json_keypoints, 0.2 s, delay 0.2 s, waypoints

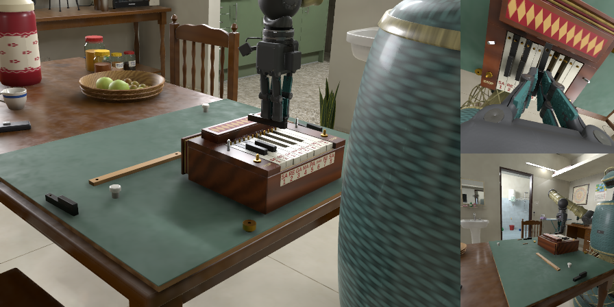R 514 -174 183, -2 0 -100, 8 -100 0, 11. Base. Camera -169 682 508, 64 -68 -36, -72 -70 3
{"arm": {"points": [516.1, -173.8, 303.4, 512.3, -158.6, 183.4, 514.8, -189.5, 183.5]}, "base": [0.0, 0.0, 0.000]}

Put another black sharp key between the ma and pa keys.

{"arm": {"points": [509.8, -174.7, 283.4, 506.5, -162.3, 163.4, 506.5, -188.4, 163.5]}, "base": [0.1, 0.0, 0.000]}
